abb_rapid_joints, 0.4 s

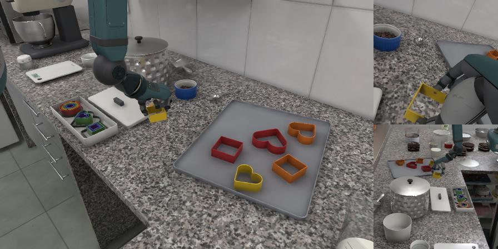R joints -13 62 128 -52 33, 478 130 82, 9 36 -93, 97 -22 1, 30, tips 15 15 124, 15 76 125, 6 43 68. Torso joints 896. Base. Camera 190 -519 498, 43 71 -56, 84 -53 -3
MoveAbsJ [-13.2,62.2,127.7,-52.3,33.5], vmax, fine, tool0;
g_MoveTo 30.0;
Set_thumb [15.1,14.9,124.0];
Set_index [14.7,76.4,125.2];
Set_middle [6.4,43.4,68.3];
Set_torso [895.9];
Set_base [0.0,0.0,0.0];

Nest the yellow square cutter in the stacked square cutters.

MoveAbsJ [-23.8,64.1,136.1,-62.5,34.1], vmax, fine, tool0;
g_MoveTo 15.3;
Set_thumb [16.0,19.0,124.3];
Set_index [15.1,71.7,124.7];
Set_middle [6.3,43.4,68.9];
